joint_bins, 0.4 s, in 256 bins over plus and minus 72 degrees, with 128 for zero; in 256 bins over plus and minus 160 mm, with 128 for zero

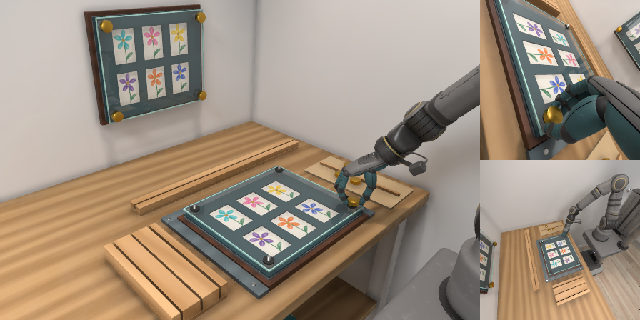R joints 106 16 72 136 40 31 -102, 365 -100 50, 0 -1 -100, 84 54 -1, 18, tips 12 24 104, 20 56 105, 5 54 105. Torso joints 532. Base. Camera 12 585 511, 64 -62 -45, -68 -73 2

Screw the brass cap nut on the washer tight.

96 155 109 96 81 171 110 72 125 118 130 128 134 129 128 132 128 128 128 128 128
